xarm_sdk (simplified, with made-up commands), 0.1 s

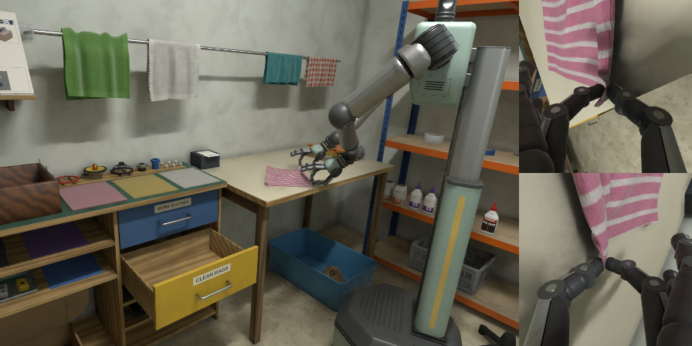R 613 -274 795, 68 28 -68, 63 24 73, 0, tips 0 -10 144, 23 78 145, 0 6 145, -23 78 145. L 475 -39 791, 73 13 -67, -62 -28 -73, 0, tips 0 10 145, 23 -82 143, 0 -8 146, -23 -82 143. Base. Camera 84 1497 1286, 39 -88 -29, -91 -42 6
right.set_servo_cartesian([612.7, -273.6, 794.6, 132.7, -0.8, 112.0])
right.set_gripper_position(0)
right.move_thumb(0.0, -9.6, 144.2)
right.move_index(23.0, 77.8, 145.3)
right.move_middle(0.0, 6.1, 145.2)
right.move_ring(-23.0, 77.6, 145.1)
left.set_servo_cartesian([474.8, -38.8, 791.3, -132.7, -7.4, -73.4])
left.set_gripper_position(0)
left.move_thumb(0.0, 9.6, 144.8)
left.move_index(23.0, -81.8, 143.3)
left.move_middle(0.0, -7.8, 145.9)
left.move_ring(-23.0, -82.3, 142.6)
base.move(0.0, 0.0, 0.0)

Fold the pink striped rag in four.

right.set_servo_cartesian([603.6, -277.9, 788.7, 133.6, -0.7, 112.0])
right.move_thumb(0.0, 0.4, 139.2)
right.move_index(23.0, 78.0, 144.8)
right.move_middle(0.0, -8.9, 138.1)
right.move_ring(-23.0, 78.6, 145.1)
left.set_servo_cartesian([465.4, -44.2, 785.4, -133.5, -7.7, -73.2])
left.move_thumb(0.0, 3.8, 142.6)
left.move_index(23.0, -81.9, 143.2)
left.move_middle(0.0, -0.9, 142.7)
left.move_ring(-23.0, -82.0, 142.9)
